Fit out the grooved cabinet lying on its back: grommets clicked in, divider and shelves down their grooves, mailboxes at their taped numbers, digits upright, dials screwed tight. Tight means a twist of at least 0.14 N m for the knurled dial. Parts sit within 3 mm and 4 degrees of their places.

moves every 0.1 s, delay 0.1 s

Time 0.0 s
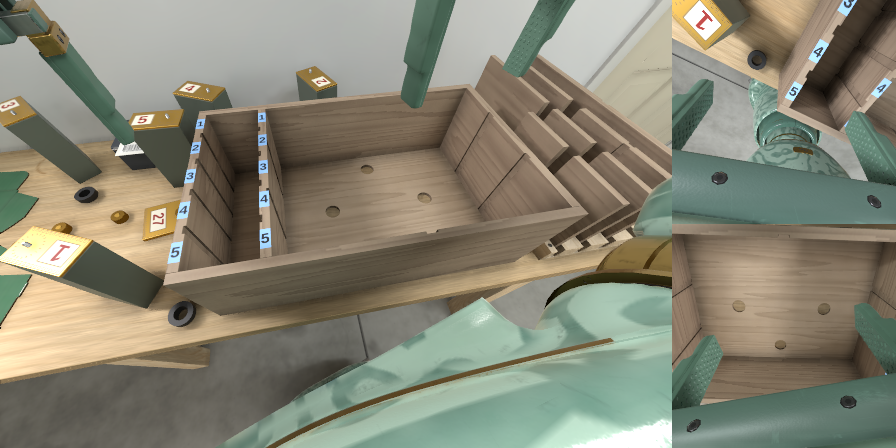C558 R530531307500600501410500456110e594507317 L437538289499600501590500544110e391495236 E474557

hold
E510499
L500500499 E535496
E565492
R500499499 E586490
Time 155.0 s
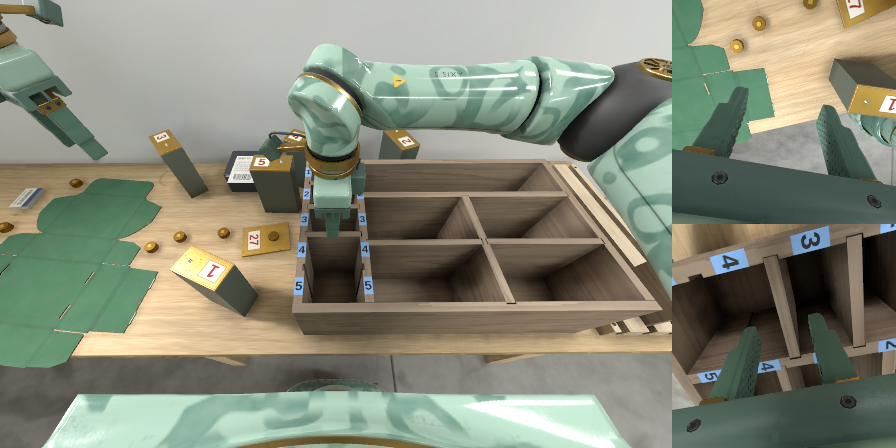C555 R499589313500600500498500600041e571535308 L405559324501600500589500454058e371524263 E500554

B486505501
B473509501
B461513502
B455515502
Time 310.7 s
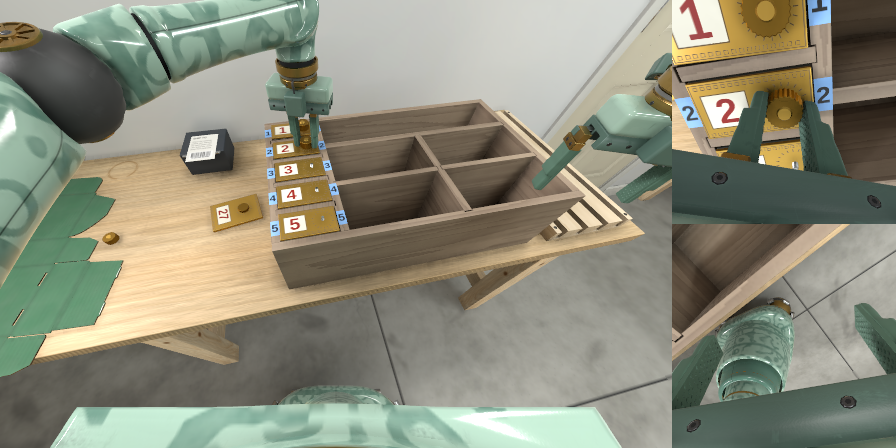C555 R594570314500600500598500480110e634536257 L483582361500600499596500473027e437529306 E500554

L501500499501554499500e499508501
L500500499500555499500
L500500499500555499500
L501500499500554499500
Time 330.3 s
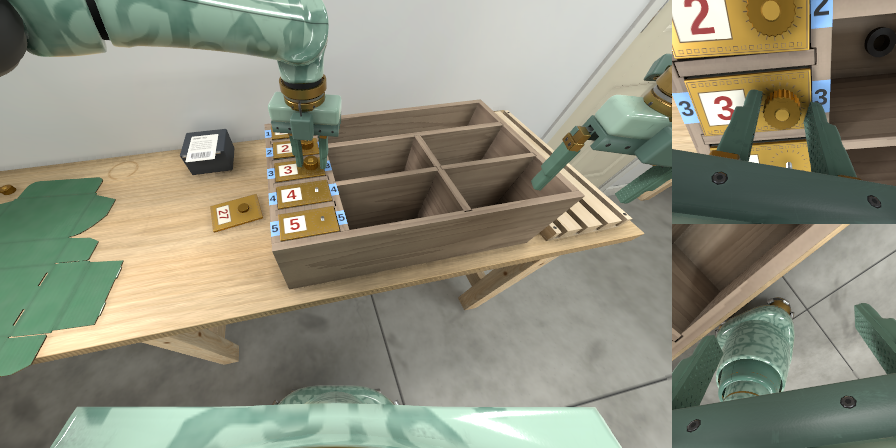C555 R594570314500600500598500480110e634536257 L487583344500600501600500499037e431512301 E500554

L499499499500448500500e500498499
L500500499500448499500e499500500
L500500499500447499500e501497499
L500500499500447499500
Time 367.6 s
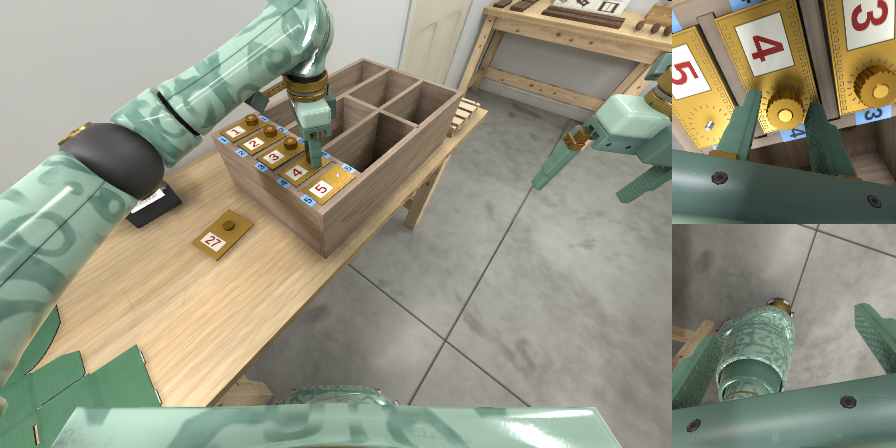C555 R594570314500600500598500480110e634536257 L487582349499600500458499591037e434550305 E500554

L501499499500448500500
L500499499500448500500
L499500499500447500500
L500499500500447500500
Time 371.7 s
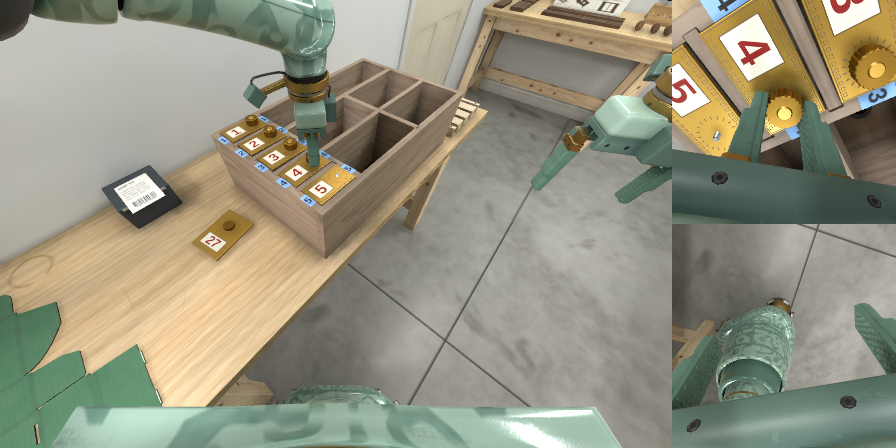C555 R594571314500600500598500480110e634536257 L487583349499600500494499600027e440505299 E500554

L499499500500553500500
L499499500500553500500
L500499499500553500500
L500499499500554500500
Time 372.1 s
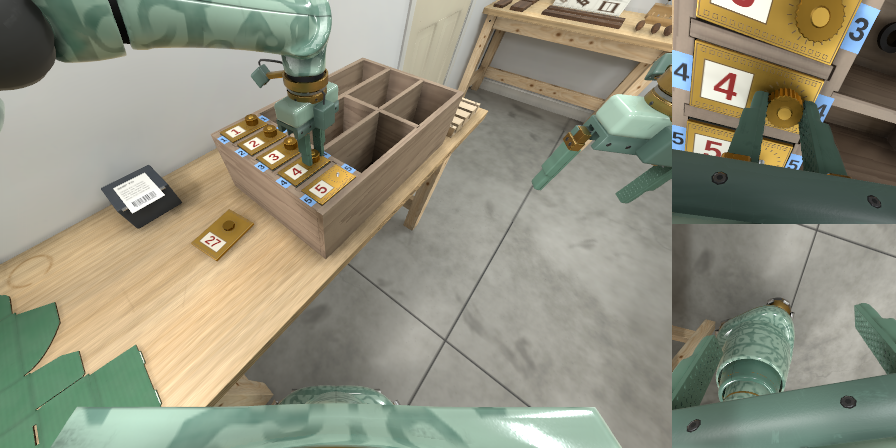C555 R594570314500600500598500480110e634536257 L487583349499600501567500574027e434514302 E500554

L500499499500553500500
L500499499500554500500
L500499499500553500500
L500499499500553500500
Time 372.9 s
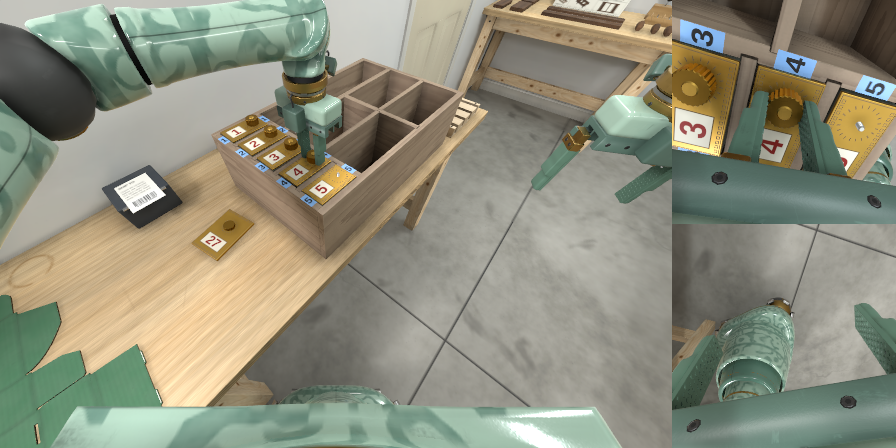C555 R594571314500600500598500480110e634536257 L487583349500600501565501424027e430529305 E500554

L501500499500554500500
L501500499500554500500
L501500499500554500500
L501500498500553499500
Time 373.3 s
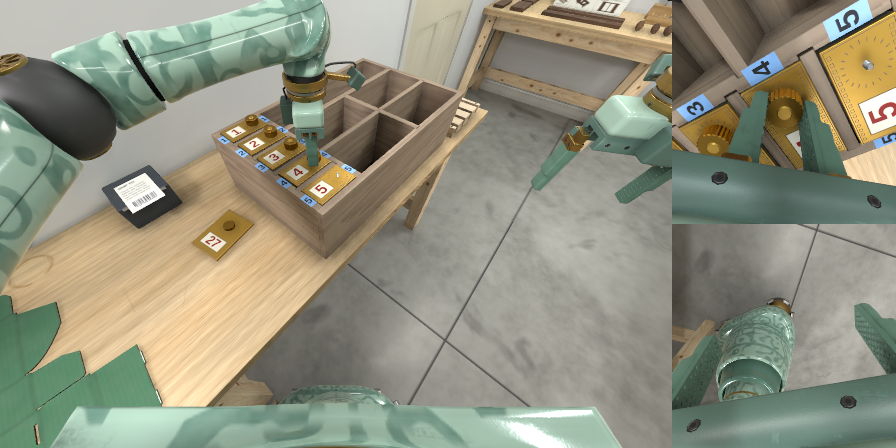C555 R594571314500600500598500480110e634536257 L487583349499600500501500400027e430534305 E500554

L501500498500554499500
L501500498500554500500
L501500498500554500500
L501500498500554500500e502510500
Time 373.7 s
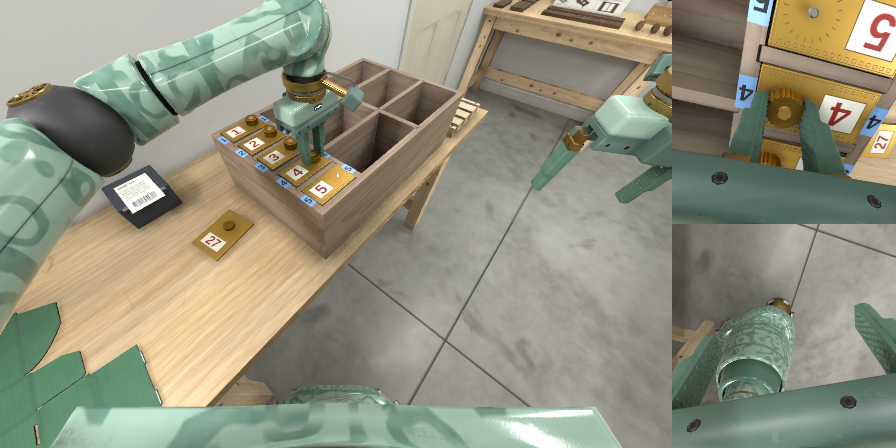C555 R594571314500600500598500480110e634536257 L487583349499600501429500430027e431540306 E500554

L501500497500553500500
L501500497500553500500
L501501498499554500500
L501501498499555500500
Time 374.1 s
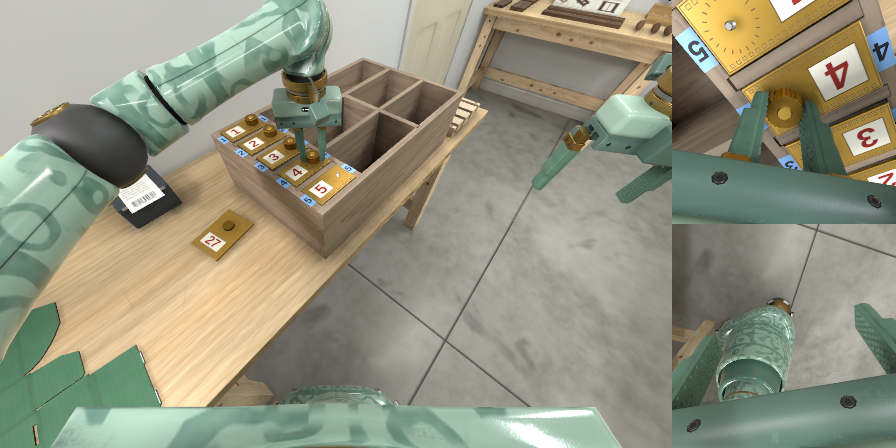C555 R594570314500600500598500480110e634536257 L487582349499600501400499502027e432544305 E500554

L500500498500554499500
L500500498500553499500
L500500498500553500500e503506499
L500500498500553500500e500499500
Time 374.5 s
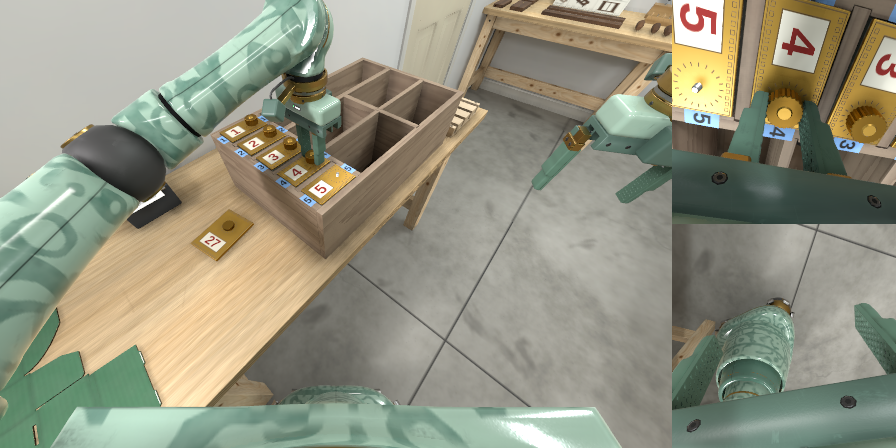C555 R594570314500600500598500480110e634536257 L487582349499600501432499573027e434550305 E500554

L499500498500554500500
L499500498499554500500
L499501498499553500500
L499501499500538500500
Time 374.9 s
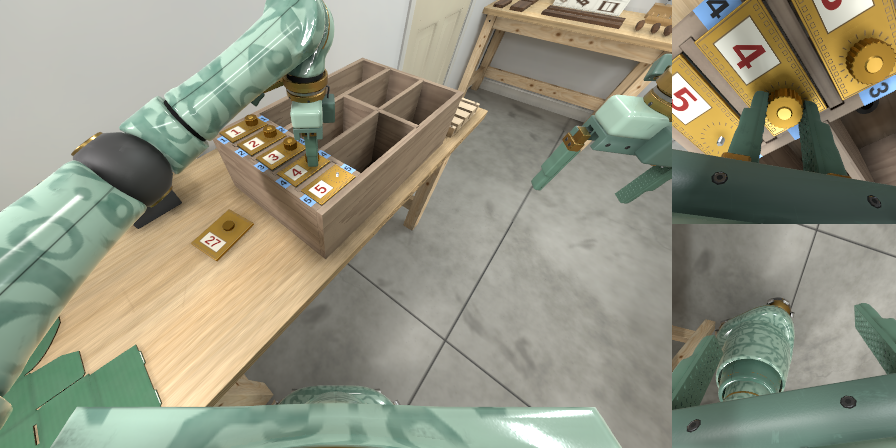C555 R594571314500600500598500480110e634536257 L487583349499600501515499599027e436554304 E500554

L499500499500516500500
L499500499
hold
L499500499500500500510
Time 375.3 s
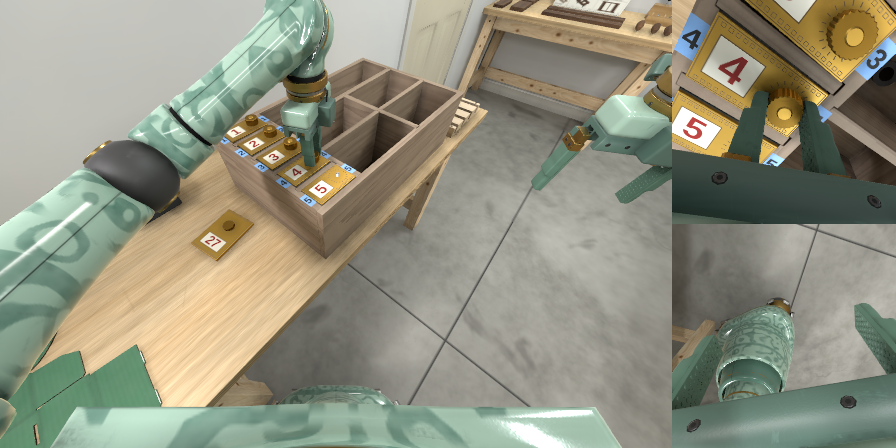C555 R594571314500600500598500480110e634536257 L487583349500600501529499596027e437555304 E500554

hold
L500500499500499500500
L501500499500484500500
L501499499500463500500
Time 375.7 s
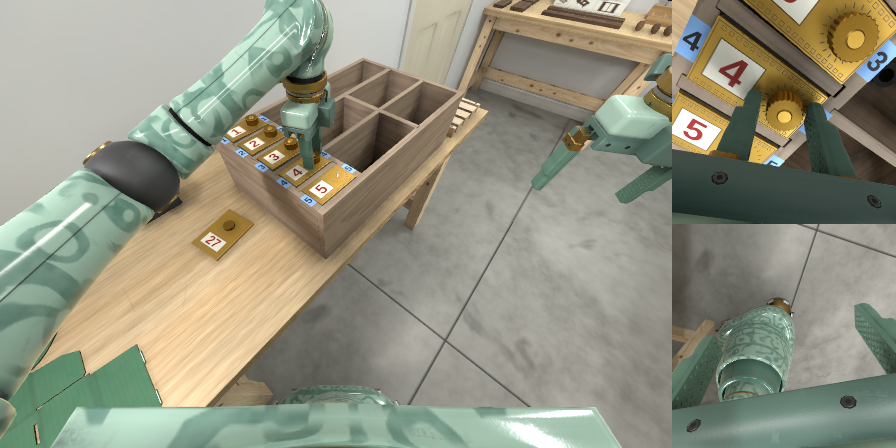C555 R594570314500600500598500480110e634536257 L487583349500600501527499596037e437555304 E500554

L500499499500450500500
L500499499500447500500
L499499500499447500500
L500499500499447500500
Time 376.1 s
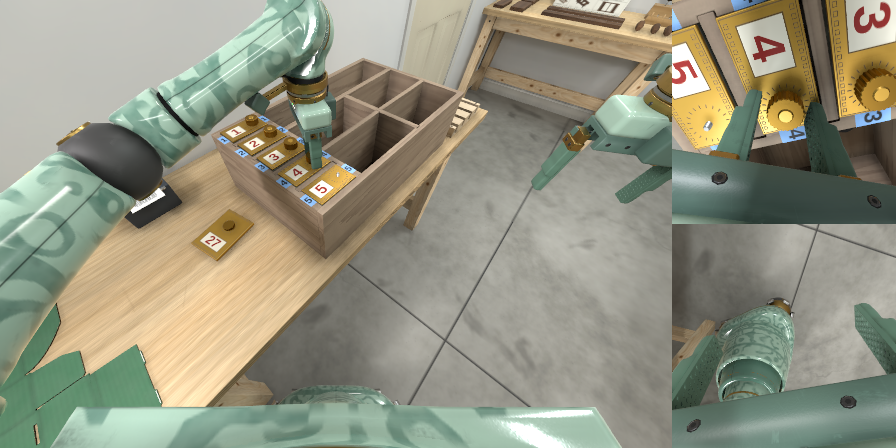C555 R594571314500600500598500480110e634536257 L487583349499600500447499585037e433548305 E500554

L500499500500448500500
L500499499500447500500
L500499499500448500500
L500499500500448500500
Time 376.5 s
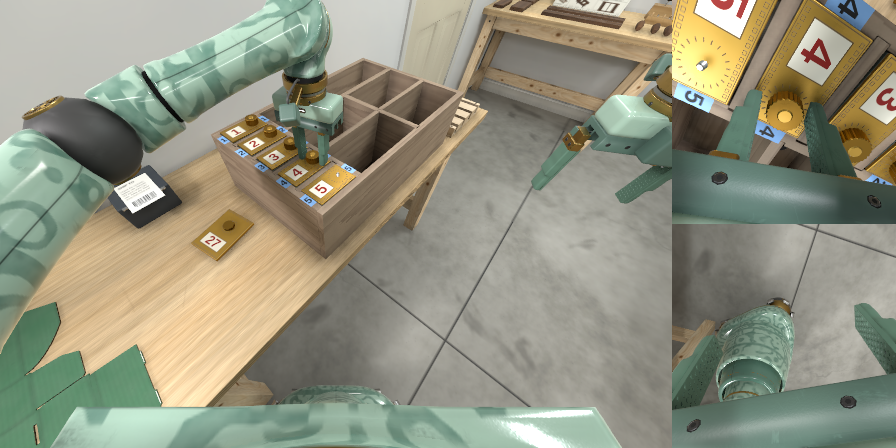C555 R594571314500600500598500480110e634536257 L487583349500600500405500532037e431543306 E500554

L500499500500448500500
L500499500500447500500
L500499499500447500500
L500499499500447500500
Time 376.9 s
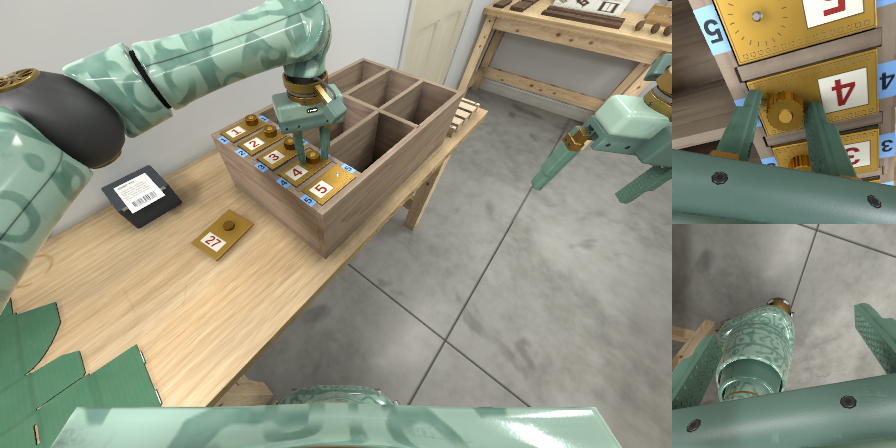C555 R594571314500600500598500480110e634536257 L487583349500600501410500456037e430537306 E500554

L500499500500447500500
L500499500499448500500
L500499499499447500500
L500499499500448500500
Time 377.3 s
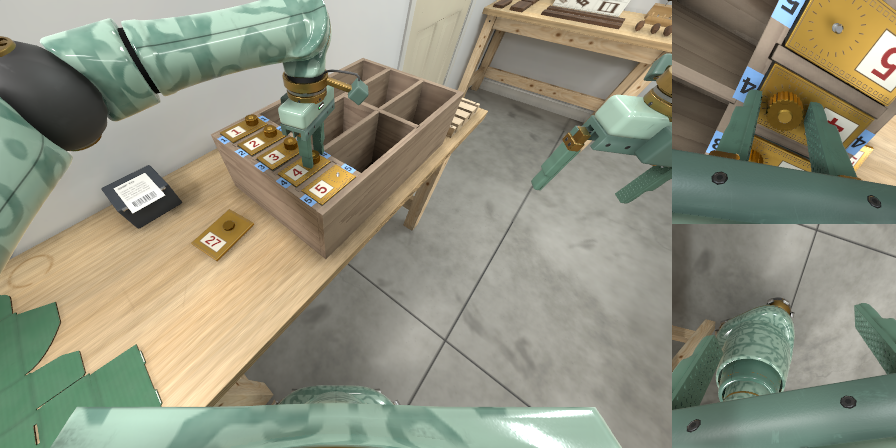C555 R594571314500600500598500480110e634536257 L487583349500600500468500405037e430531305 E500554

L500499499500448500500
L500499499500448500500
L500499500500447500500
L500499500500447500500
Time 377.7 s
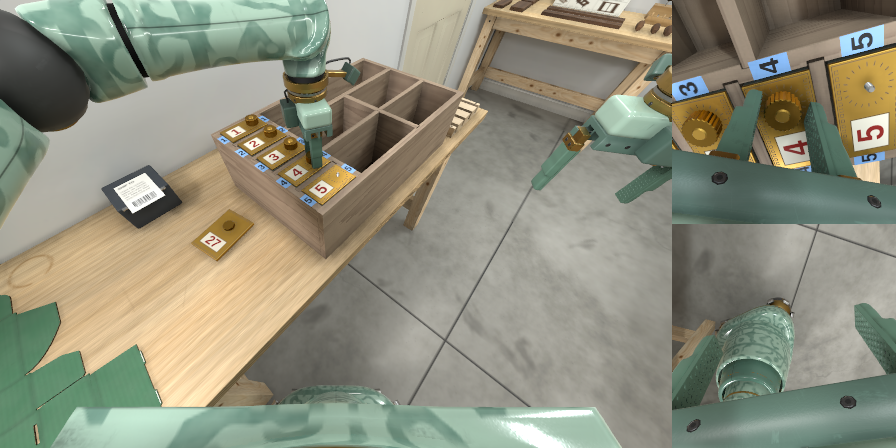C555 R594571314500600500598500480110e634536257 L487583349499600501544501410037e431525305 E500554

L500499500500447500500
L500500499500447499500
L500499499500448499500
L499499499500448500500
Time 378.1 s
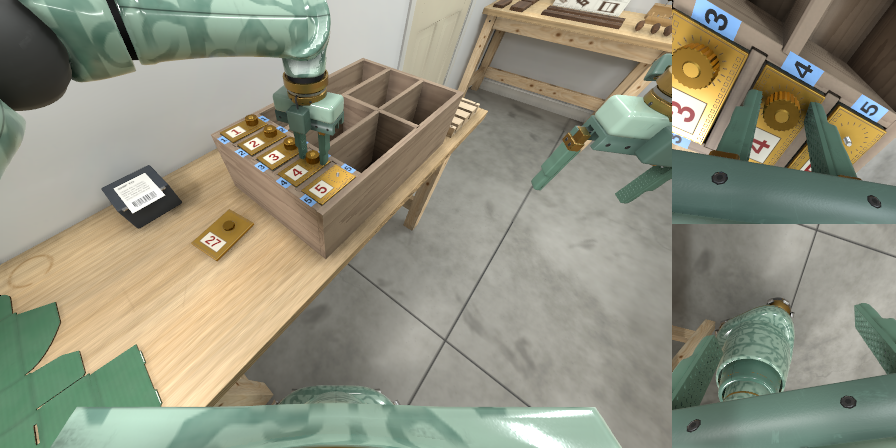C555 R594571314500600500598500480110e634536257 L487583349500600501595500468037e432519304 E500554

L499499500500447500500
L500499500500447500500
L500499499500448500500e503496499
L500500499500448500500e500502501
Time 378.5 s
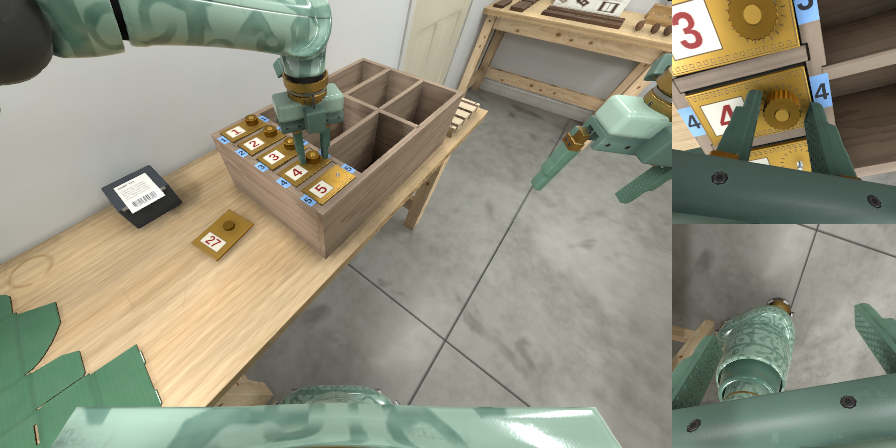C555 R594571314500600500598500480110e634536257 L487583349499600501589500545037e435513302 E500554

L499500500500448499500e500501501
L500500500500447499500
L500498499500447500500
L500499499500448500500
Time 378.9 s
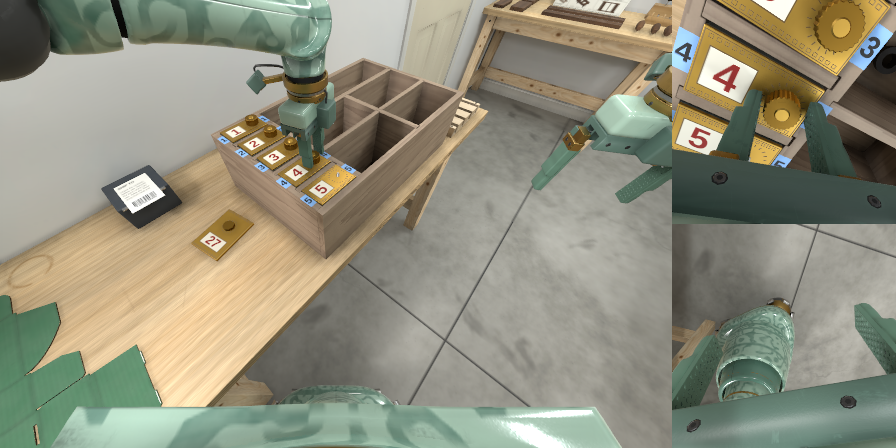C555 R594571314500600500598500480110e634536257 L487583349500600500532500595037e435512302 E500554

L500499500500463500500
L500500500500484500500
hold
hold
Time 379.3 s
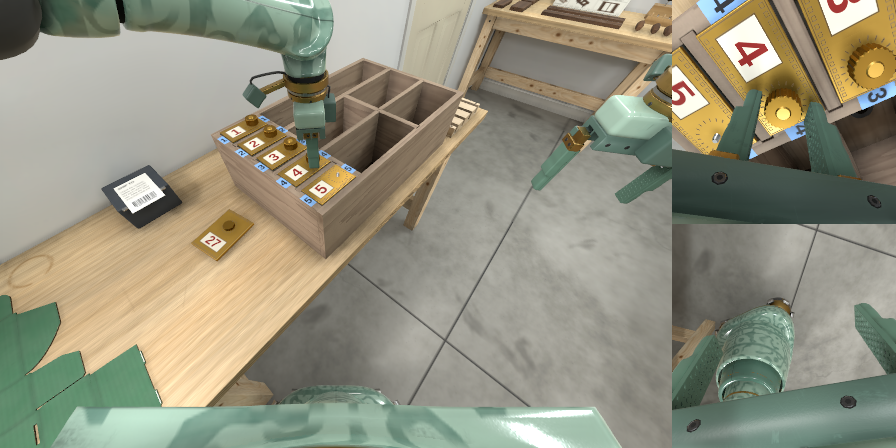C555 R594571314500600500598500480110e634536257 L487583349499600500488500599037e438508301 E500554

L500499499500501500493
hold
L500499499500500500493
hold
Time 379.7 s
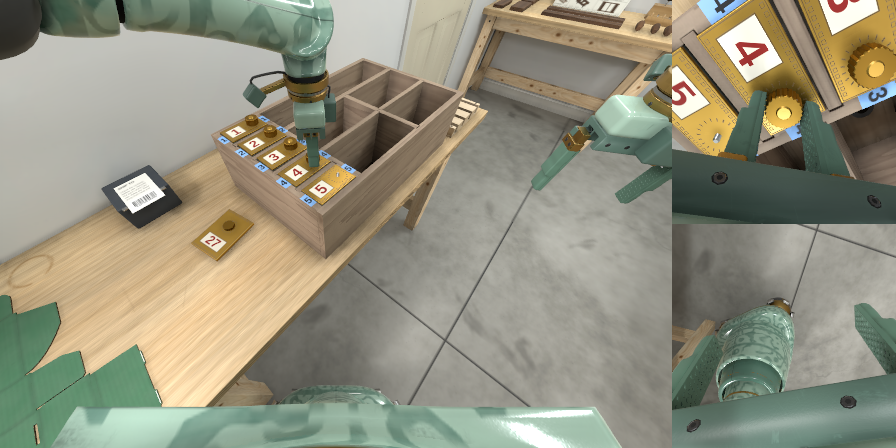C555 R594571314500600500598500480110e634536257 L487583349499600500489500599026e438508301 E500554

L499500500500500500493
hold
L500500499500501500500
L500500499500516500504
L500500499500538500500
L499500499500550500500
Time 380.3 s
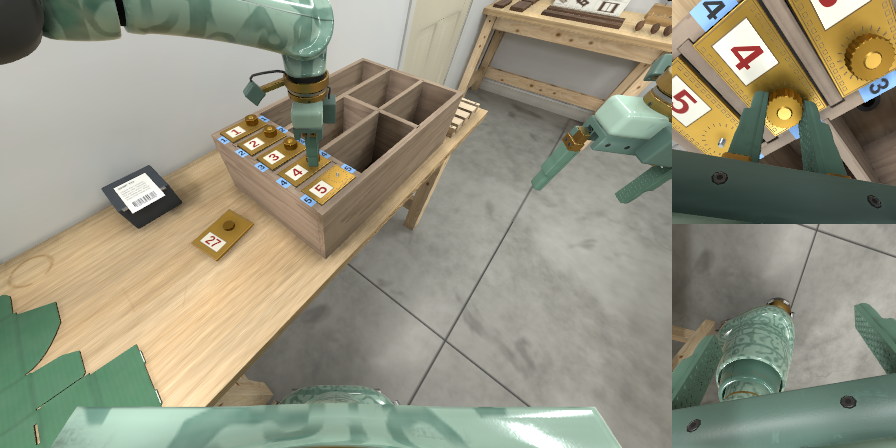C555 R594571314500600500598500480110e634536257 L487583349499600500506500600027e437509301 E500554

L499500500500553500500
L500500500500555500500
L500500500500554500500e494513503
L500500499500554500500
